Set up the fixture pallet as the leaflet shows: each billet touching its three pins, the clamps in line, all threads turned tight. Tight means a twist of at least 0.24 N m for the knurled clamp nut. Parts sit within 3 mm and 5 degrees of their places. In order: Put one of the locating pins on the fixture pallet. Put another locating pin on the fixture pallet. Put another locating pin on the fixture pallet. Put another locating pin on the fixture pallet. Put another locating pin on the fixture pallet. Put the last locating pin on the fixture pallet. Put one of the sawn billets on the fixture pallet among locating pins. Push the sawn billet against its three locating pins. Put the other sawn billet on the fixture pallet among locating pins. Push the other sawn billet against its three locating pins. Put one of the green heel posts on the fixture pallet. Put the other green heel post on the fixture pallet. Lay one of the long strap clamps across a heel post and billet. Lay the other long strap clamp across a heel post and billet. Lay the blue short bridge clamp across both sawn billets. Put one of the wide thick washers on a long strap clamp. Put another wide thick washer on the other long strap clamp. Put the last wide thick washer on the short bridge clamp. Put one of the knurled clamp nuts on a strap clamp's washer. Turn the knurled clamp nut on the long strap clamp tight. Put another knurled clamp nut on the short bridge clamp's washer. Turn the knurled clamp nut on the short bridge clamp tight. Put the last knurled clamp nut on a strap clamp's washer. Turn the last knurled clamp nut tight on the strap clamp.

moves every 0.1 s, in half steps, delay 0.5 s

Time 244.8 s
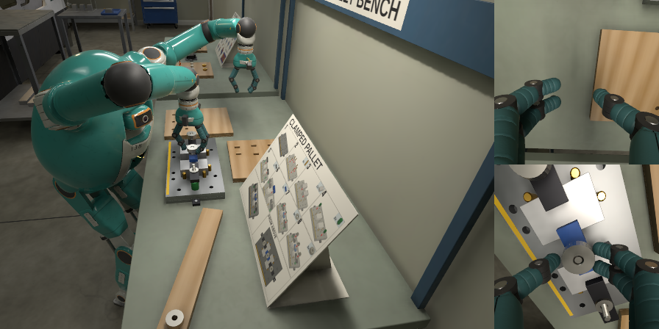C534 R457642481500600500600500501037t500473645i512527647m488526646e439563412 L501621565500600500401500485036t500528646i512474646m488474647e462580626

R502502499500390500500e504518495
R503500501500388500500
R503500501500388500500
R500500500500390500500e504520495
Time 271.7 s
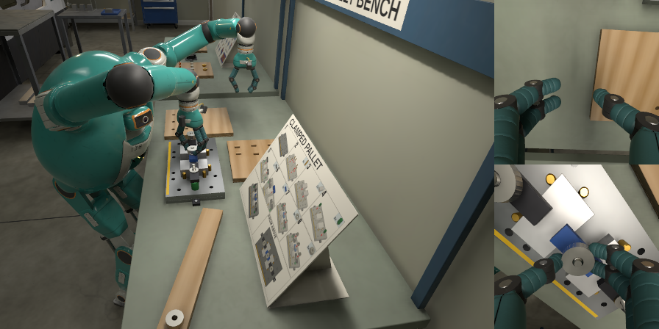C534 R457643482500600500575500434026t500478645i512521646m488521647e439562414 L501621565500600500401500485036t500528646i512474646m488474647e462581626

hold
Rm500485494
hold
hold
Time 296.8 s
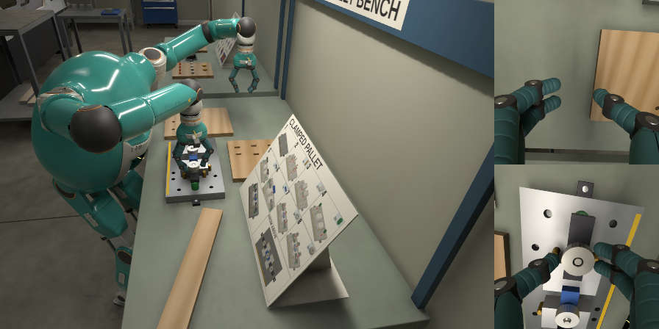C534 R462642457499600500407499464038t500472646i512527647m488527647e427577392 L501621565500600500401500485036t500528646i512474646m488474647e462581626

Rt500500499i500500499m500498500
Rt500508497i500494498m500495498
Rt500516494i500489496m500490496
Rt500521492i500484495m500486495
R499498498500524500500m500486495e494488499
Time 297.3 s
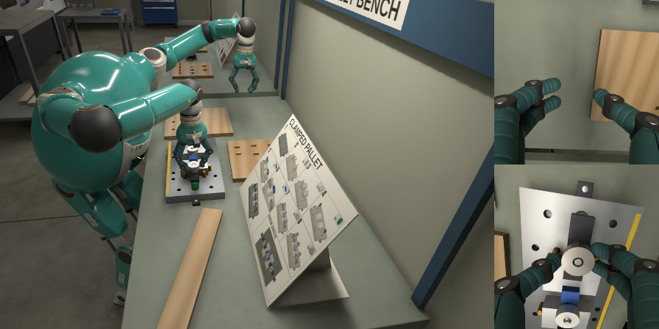C534 R462642457499600500406499465030t500476646i512523647m488522647e427577392 L501621565500600500401500485036t500528646i512474646m488474647e462581626

R501498497500570500500
R501500497500604500500
R500498496500616500500t500518493e496486500
R500498496500618500500
R498498497500618500500
R498498497500618500500e493486500
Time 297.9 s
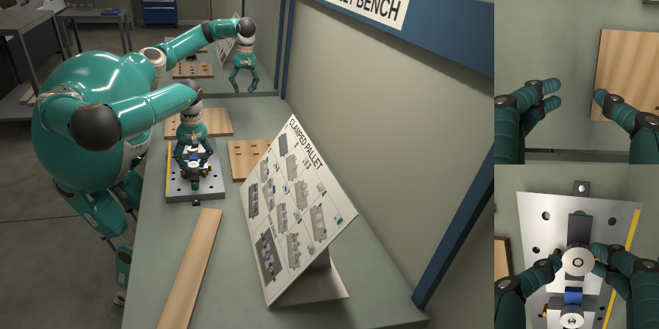C534 R462642457499600500403499477027t500478645i512522646m488521646e427577392 L501621565500600500401500485036t500528646i512474646m488474647e462581626

R498500497500616500500
R498498497498616501500e496480505
R498498497500618500500
R496498498500618500500
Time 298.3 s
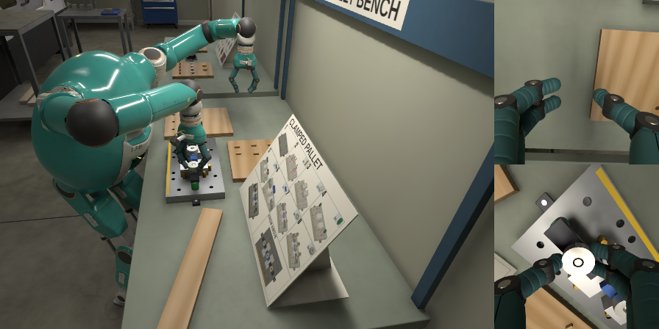C534 R462642456500600500425500567027t500478645i512522646m488521646e426574392 L501621565500600500401500485036t500528646i512474646m488474647e462581626

R496498498500618500500e495484503
R497498499501618502500
R497498499501618502500
R497498499500618500500e497482507
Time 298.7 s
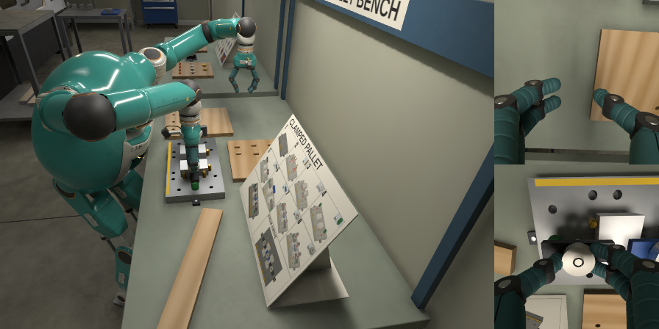C534 R462642456500600500491500600027t500478645i512522646m488521646e425571393 L501621565500600500401500485036t500528646i512474646m488474647e462581626

R498498501500616500500
R498498501500616500500e498482508
R498498501500616500500
R498498501500618500500e496480509
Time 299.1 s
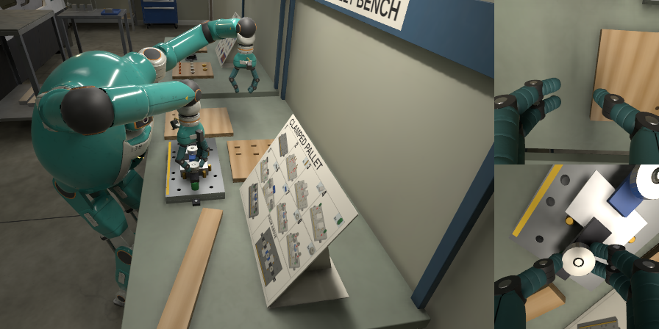C534 R461642456500600500578500563027t500478645i512523646m488522646e425568393 L501621565500600500401500485036t500528646i512474646m488474647e462581626

R500498500500618500500
R501498502500618500500
R501498502500616500500e499480510
R502498499500592500500
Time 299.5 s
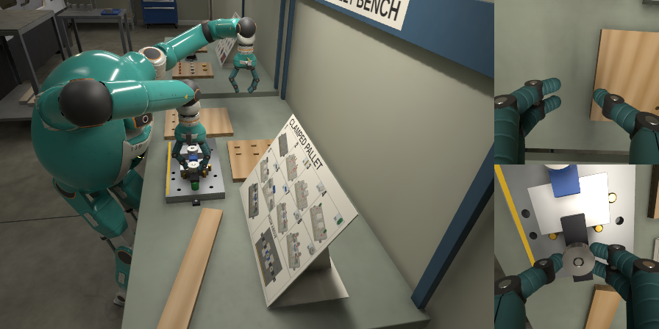C534 R461642457500600500600500493027t500478645i512522646m488521646e424565395 L501621565500600500401500485036t500528646i512474646m488474647e462581626

R502498499500546500500
hold
hold
R500498500500498500500t500514496i500488497m500489497
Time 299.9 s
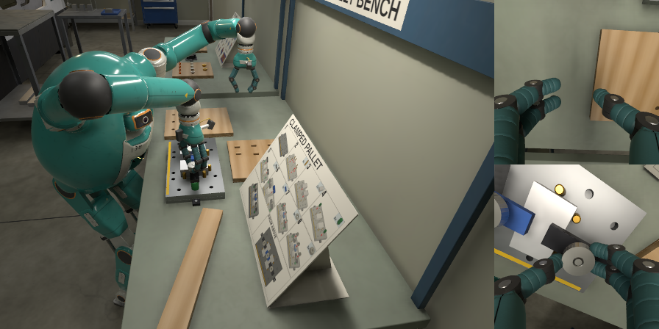C534 R461642457500600500559500419027t500478645i512522646m488521646e424562396 L501621565500600500401500485036t500528646i512474646m488474647e462581626

R500498500500492500500t500505499i500496499m500496499
R499498498500474500500t500499500i500501500m500501500
R499500498500454500500t500498500i500502500m500502500
R499500498500426500500t500497500i500503500m500503500e499508494
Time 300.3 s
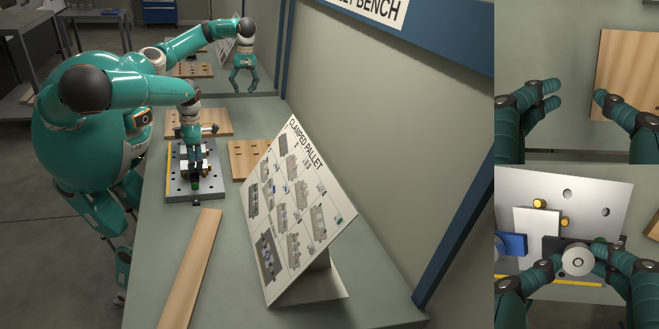C534 R461642457500600500532500405027t500478645i512522646m488521646e424560398 L501621565500600500401500485036t500528646i512474646m488474647e462581626

R497500499500402500500i500503500m500504500
R497500499500390500500
R499500498500388500500t500499500e500514493
R501500497500388500500t500498500m500501500
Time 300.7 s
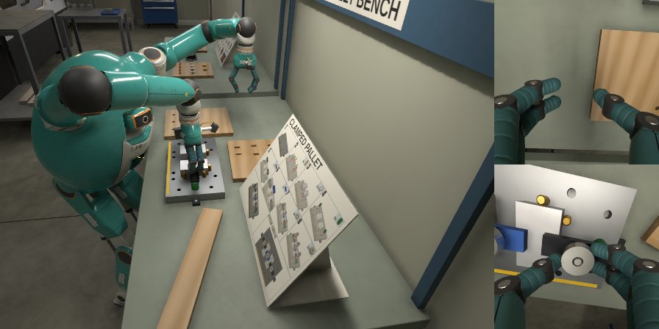C534 R461642457500600500544500410030t500476646i512524647m488522646e424560397 L501621565500600500401500485036t500528646i512474646m488474647e462581626

R499500498500388500500m500501500
R499500498500388500500e500514493
R501500497500388500500
R503500498500388500500m500501500
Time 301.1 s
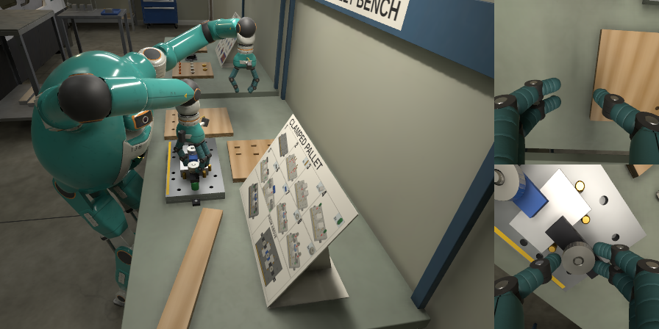C534 R461642456500600500596500471036t500474646i512527647m488526646e424564395 L501621565500600500401500485036t500528646i512474646m488474647e462581626

R502502499498388501500e506512499
R502500499500388500500
R502500499499388498500
R502502499500388500500e503512498
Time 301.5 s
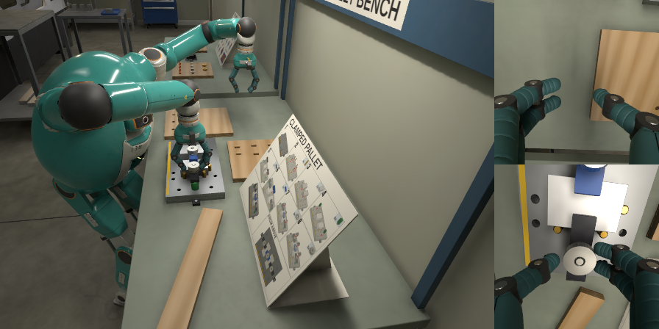C534 R461642456500600500591500542038t500472646i512527647m488527646e424566394 L501621565500600500401500485036t500528646i512474646m488474647e462581626

R503500501500388500500
R503500501500388500500
R501500502499388498500e503510498
R501500502499388498500
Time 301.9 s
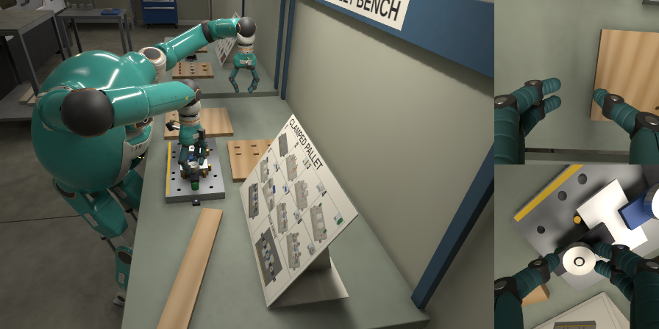C534 R461642456500600500521500598038t500472646i512527647m488527646e425570392 L501621565500600500401500485036t500528646i512474646m488474647e462581626

R502498503500388500500
R501502502500388500500e504512500
R501500502500388500500
R499500503500388500500
